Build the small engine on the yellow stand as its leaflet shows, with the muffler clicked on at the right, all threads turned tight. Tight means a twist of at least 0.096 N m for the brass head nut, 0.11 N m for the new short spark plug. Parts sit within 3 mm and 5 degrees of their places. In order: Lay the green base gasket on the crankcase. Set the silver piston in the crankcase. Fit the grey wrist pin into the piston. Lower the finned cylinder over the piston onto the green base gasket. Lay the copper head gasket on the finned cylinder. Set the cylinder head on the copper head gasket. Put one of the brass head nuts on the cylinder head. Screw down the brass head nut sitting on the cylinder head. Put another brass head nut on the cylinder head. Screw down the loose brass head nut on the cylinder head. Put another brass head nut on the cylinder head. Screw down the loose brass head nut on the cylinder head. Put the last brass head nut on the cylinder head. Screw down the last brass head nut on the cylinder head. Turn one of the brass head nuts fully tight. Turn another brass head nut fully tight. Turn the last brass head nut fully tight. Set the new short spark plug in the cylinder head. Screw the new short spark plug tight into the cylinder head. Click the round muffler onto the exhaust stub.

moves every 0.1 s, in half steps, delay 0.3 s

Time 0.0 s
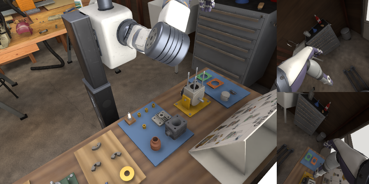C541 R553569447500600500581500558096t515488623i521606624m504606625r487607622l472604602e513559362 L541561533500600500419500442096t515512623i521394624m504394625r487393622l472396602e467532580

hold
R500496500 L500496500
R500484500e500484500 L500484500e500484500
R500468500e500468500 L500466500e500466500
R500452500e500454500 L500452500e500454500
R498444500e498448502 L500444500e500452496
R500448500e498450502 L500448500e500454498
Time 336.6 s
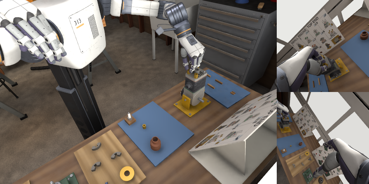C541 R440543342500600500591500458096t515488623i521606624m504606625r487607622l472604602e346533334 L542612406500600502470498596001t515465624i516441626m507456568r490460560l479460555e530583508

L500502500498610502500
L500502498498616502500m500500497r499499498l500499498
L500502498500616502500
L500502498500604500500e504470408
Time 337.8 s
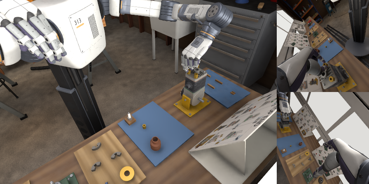C541 R440543342500600500591500458096t515488623i521606624m504606625r487607622l472604602e346533334 L542612406500600501582500557003t516467625i516442626m507455563r490457556l478458551e532579487

L500492502498388500500t500504500i499494500m500500502r500502503l500501501
L500496502498392500500t500502500i499496500m500502507r500501504l501502505
L498498500500396500500t499500500i499499500m500501504r500502507l500501504e493504546
L498502500500398500500m500501506l501502504e490534512
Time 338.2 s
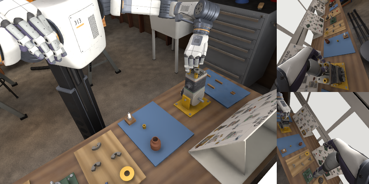C541 R440543342500600500591500458096t515488623i521606624m504606625r487607622l472604602e346533334 L543611406500600501521499598010t516471625i516436626m507455564r490458557l478459551e531579504

L498504498500392500500m499500505r500500503l501501504
L500504500500388498500m499500505r500500502l501501504e499526466
L500504500500384498500r500500502
L500506500500406498500m500500502e507496446
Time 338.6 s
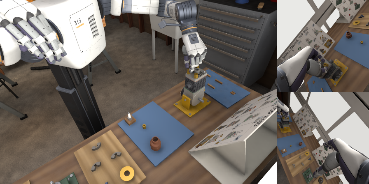C541 R440543341500600500591500458096t515488623i521606624m504606625r487607622l472604602e346533334 L542611406499600501459499591009t515471625i515436626m507457571r490459563l479461557e530583508

L500504498500450498500r500501501
L502502500502484500500
hold
hold
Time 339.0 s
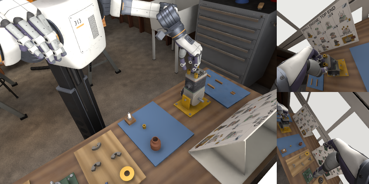C541 R440543341500600500591500458096t515488623i521606624m504606625r487607622l472604602e346533334 L542612406501600500414501550009t515471625i515436626m506457574r490460565l479461559e531583500

L502502500502502500500t500494500i500507500
L502504500
L500504500500504500500t500494500i501507500
L500502500500504500500t500498499i500504499
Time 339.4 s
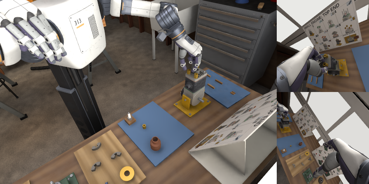C541 R440543342500600500591500458096t515488623i521606624m504606625r487607622l472604602e346533334 L542612406500600501413500550005t515468625i515439626m506457574r490460566l479461559e531583499

L500502500500506500500t501492497i502509497m500500499l500499499
L500502500500514500500t501487496i502514495m500500497r500500497l500500498
L500502500500552502500t502484495i503516494l501500497
L500502500500588502500m500500497r500500497l501500497
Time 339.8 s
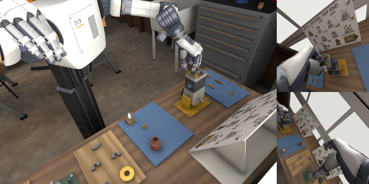C541 R440543342500600500591500458096t515488623i521606624m504606625r487607622l472604602e346533334 L543612406500600501415500552003t515466625i516441626m506456574r490460566l479461559e531583500

L500500502500604502500t502485495m500500497r500500497
L500500502498602500500m500500497r500500497l500500498e499482532
L500500500498600500500
L500500500498600502500t502486495m500500497r500499497l500499498
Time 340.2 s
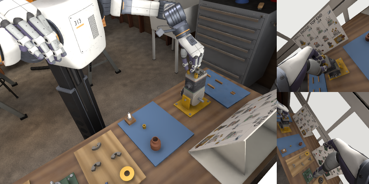C541 R440543342500600500591500458096t515488623i521606624m504606625r487607622l472604602e346534334 L542612406500600502460498591001t515465624i516441626m506456570r490460561l479461555e530583507

L500502500500604502500
L500502500500610502500m500500497r500499498l500499498
L500500500500614500500
L500500500500618500500m500500497r500499498l500499499e507478402
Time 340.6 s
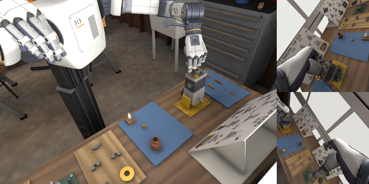C541 R440543342500600500591500458096t515488623i521606624m504606625r487607622l472604602e346533334 L543612406500600501520499598001t515465624i516441626m506456567r490460559l479460553e531581506

L500500500498596500500
L500500500500554500500
Lm500499499r499499499l500499499
L500500502500502500500
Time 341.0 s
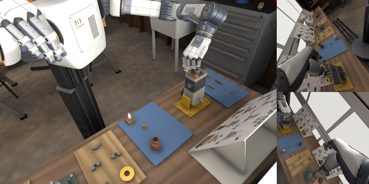C541 R440543341500600500591500458096t515488623i521606624m504606625r487607622l472604602e346533334 L542613406500600500585500552001t516465624i516442626m506456564r490458557l478459552e532579488

L500500500
hold
L500500500500498500500t501492498i501509497
L500498500500494500500t500499500i500501500
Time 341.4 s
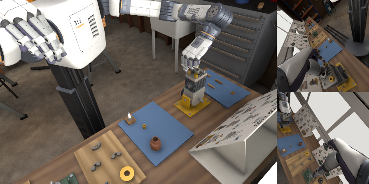C541 R440543342500600500591500458096t515488623i521606624m504606625r487607622l472604602e346533334 L542612406499600500587500550002t515465624i516442626m506455563r490458556l478458551e532578486

L500496500500472498500t500502500i500498500e503498528
L500492500502432498500t500504500i500496500
L500492502500400498500t500504500i500495500
L500494502500388500500t500503500i499496500m500500501r500500501l500500501e495500596
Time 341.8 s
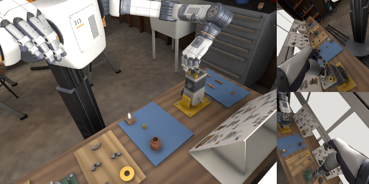C541 R440543341500600500591500458096t515488623i521606624m504606625r487607622l472604602e346533334 L542612406500600501579499561005t515468625i516440626m506455563r490458556l478458551e532578488

L500496502498390500500t500501500m500499504r500502503l500501501
L500496500498394500500t500499500m500500505r500502506l501502505
L498500498498398500500m500501504r500501504l500501503e493510530
L498502498500396500500m500502506l501501505e490546500
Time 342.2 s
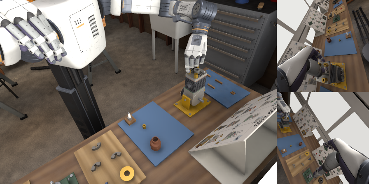C541 R440543342500600500591500458096t515488623i521606624m504606625r487607622l472604602e346533334 L543611406500600502523498597011t515471625i516436626m506455564r490459557l478458552e531578505

L500502500500390500500m500501505r500500502l501501504e493550476
L500504500500386498500m500500505
L500504500500388498500r500500502l500500502
L500504498500424498500i500501499r500500502
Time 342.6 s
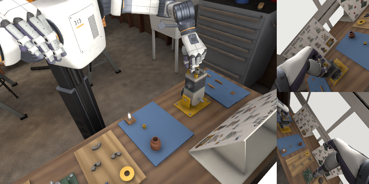C541 R440543342500600500591500458096t515488623i521606624m504606625r487607622l472604602e346534334 L542611406499600500443499582009t515470625i516435626m506457572r490460562l479461558e530584507

Lr500500502l500500501
L500502502502492500500r500500502
hold
L500500502
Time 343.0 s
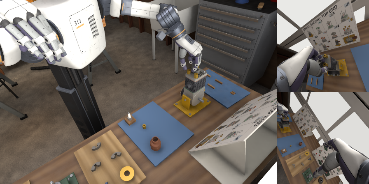C541 R440543341500600500591500458096t515488623i521606624m504606625r487607622l472604602e346533334 L542612406500600500414500550008t515470625i516436625m506456574r490460565l478461559e530586499

Lt500495500i500503501
L500504498502502500500t500494500
L500506498t500494500i500505500
L502504500500504500500i501507500
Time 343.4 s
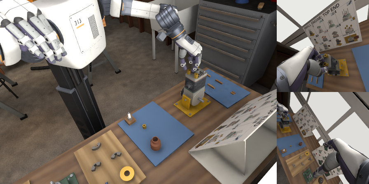C541 R440543342500600500591500458096t515488623i521606624m504606625r487607622l472604602e346534334 L542612406500600500413500550007t515469625i516437626m506456574r490460566l478461560e530586499

L502502500t500497499i500504499
L502502500500506500500t501491497i501509497m500500499r500500499l501500499
L500502500500512500500t501485495i502513495m500500497r500500497l501500497
L500502500500546502500t501484494i502515494
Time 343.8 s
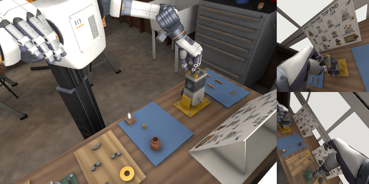C541 R440543342500600500591500458096t515488623i521606624m504606625r487607622l472604602e346534334 L542612406500600501414500551003t515466625i516440627m506456574r490460566l478461560e530586499

L500502500500586502500m500500497r500500497l501500497
L502502502500606502500m500500497r500500497
L502500500498608500500t502485495m500500497l500500498e499482536
L502500500498606500500i503515495m500500497r500500497l500500498
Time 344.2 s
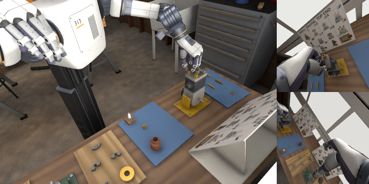C541 R440543341500600500591500458096t515488623i521606624m504606625r487607622l472604602e346534334 L542613406500600501442499582001t515465624i516441626m507456570r490460562l479461556e530585505

L502500498498604502500
L500500498500606502500m500500497r500499497l500499498
L500502498500612502500
L500502498500616502500m500500497l500499498
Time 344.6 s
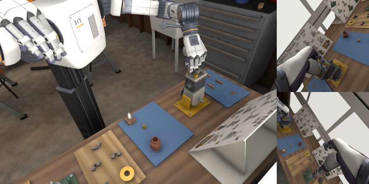C541 R440543342500600500591500458096t515488623i521606624m504606625r487607622l472604602e346534334 L543612406500600501513499599001t516465624i517441626m507456567r490460559l479461554e530583507

L500500498500616502500e507472404
L498500498500594500500m500499498r500499499l500499499
L500500500500550500500
L500500500
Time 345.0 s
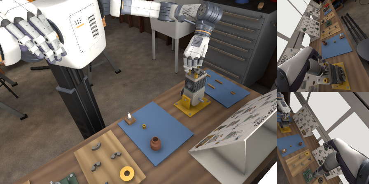C541 R440543342500600500591500458096t515488623i521606624m504606625r487607622l472604602e346533334 L543613406499600501574500568001t516465624i517441626m507456564r490459557l478459552e532581491

Lt500485495i501514495r499499499
hold
L500500500500498500500t500492498i501507498r500499500
L498498498500494500500t501500500i501500500r501501500
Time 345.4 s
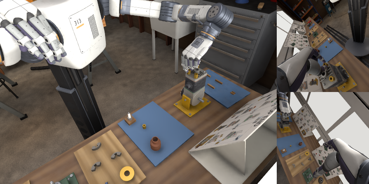C541 R440543342500600500591500458096t515488623i521606624m504606625r487607622l472604602e346534334 L543612406499600500587500550002t516465624i516441626m507455563r490458556l478459551e532579485

L500496498500468498500t501502500i501498500
L500494498502428498500t500504500i500496500
L500492502500398498500i500495500e500506594
L500492504500388500500t500502500e495500596
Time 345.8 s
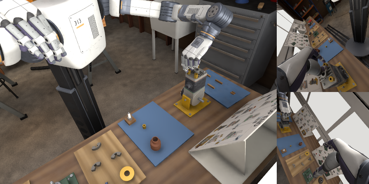C541 R440543341500600500591500458096t515488623i521606624m504606625r487607622l472604602e346534334 L542612405500600501582500557005t516468625i517441626m507455563r491459556l478459551e532579488

L500496504498390500500i499498500m500500502r500501502l500501501e494494580
L500500500498394500500i499500500m500502507r500501506l500501503
L498502498500398500500t499500500m500502507r499500505l500501503e491520528
L498500498500396500500m500500503r499500503l501502504e490540498
